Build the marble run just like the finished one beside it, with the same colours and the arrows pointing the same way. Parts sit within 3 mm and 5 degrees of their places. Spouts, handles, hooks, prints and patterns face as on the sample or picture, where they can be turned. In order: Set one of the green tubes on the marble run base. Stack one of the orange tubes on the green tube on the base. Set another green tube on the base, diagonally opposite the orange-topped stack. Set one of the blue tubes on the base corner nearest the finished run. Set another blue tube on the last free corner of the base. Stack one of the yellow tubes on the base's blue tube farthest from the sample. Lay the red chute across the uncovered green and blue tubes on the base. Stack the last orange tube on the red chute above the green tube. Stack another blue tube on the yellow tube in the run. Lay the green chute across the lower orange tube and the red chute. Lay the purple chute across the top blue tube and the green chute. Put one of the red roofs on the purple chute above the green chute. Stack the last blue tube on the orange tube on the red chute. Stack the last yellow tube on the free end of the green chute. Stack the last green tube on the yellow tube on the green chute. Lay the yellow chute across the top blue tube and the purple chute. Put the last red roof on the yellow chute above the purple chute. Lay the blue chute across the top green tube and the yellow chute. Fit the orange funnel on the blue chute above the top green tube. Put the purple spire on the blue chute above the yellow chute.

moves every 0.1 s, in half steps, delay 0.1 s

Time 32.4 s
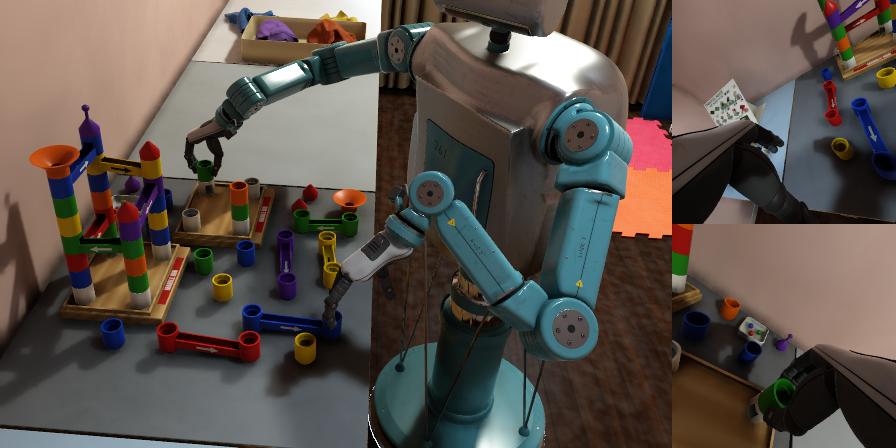C534 R435709607499600497405500532029t516523624i521568625m504566625e508659655 L522687465500600500586500552096t515512623i521394624m504394625e596677444

R503526502
R504528501
hold
hold
R502514501t501517496i500488497m500495498
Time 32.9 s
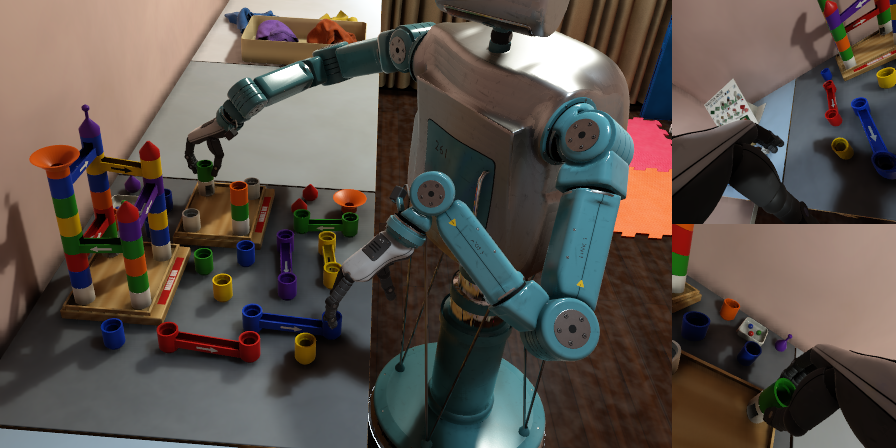C534 R435709607498600497405499532029t516523624i521568625m504566625e509660655 L523687465500600500586500552096t515512623i521394624m504394625e596677444

R500502500t500500501i500499500m500499500
R498502499t500499500i500501500m500501500
Rt500499500i500502500m500502500
Rt500499499i500502500m500503500
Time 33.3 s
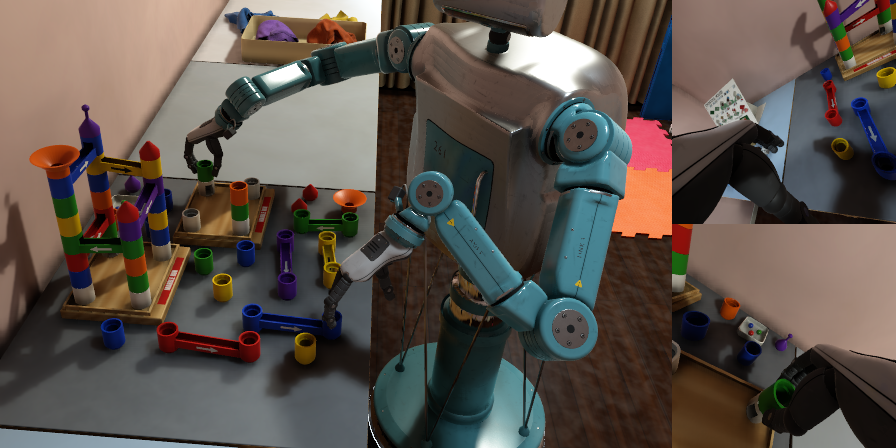C534 R435709607500600497405501532033t516520625i521570626m504567625e508659655 L522687465500600500585500552096t515512623i521394624m504394625e595677444

R500500500t500498500i500502500m500503500
Rt500493500i500508500m500510500
Rt500490500i500512500m500513500
R500484500t500492500i500510500
